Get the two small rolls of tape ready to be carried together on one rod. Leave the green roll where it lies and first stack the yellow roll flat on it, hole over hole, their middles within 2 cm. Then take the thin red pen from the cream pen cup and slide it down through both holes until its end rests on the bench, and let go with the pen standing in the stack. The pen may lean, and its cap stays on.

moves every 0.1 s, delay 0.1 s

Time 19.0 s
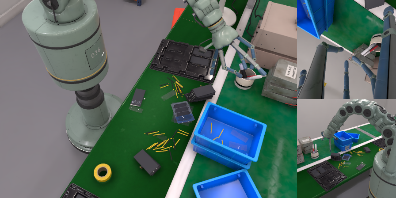C555 R596676411561569461568479570039t500474692i639455665m515521691r485521691l362455666e515580450

R530513514507480500500
R527515512509481500500
R526516510511481499500
R521519506513482498500
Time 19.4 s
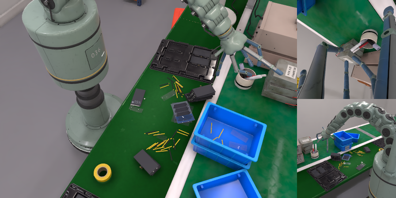C555 R607682418567572485548472583039t500474692i639455665m515521691r485521691l362455666e518586440

R520519503514483497500
R515519500515484497500
R511518495514486498500
R507515494511489498500e501535464
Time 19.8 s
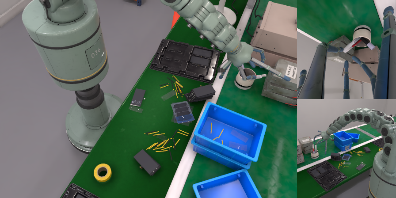C555 R614690422568572513529457586040t500474692i639455665m515521691r485521691l362455666e519599422

R503513495507492498500
R501508497
hold
R501500500
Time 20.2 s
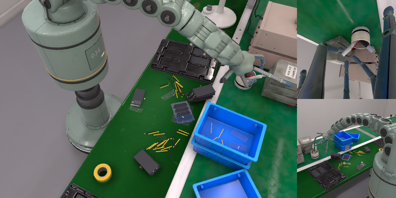C555 R615694422567570525520450584040t500474692i639455665m515521691r485521691l362455666e519610413

R500500499501500500500
hold
hold
hold
